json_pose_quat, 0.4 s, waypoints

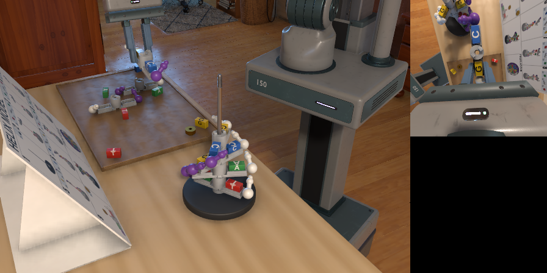R 558 -106 245, 14 28 -95, 90 -43 1, 22. Camera 1116 574 598, -63 -57 -54, -67 75 -1
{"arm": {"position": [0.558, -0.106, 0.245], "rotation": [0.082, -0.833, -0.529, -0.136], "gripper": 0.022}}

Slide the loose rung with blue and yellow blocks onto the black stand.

{"arm": {"position": [0.555, 0.025, 0.300], "rotation": [0.084, -0.837, -0.523, -0.140], "gripper": 0.000}}
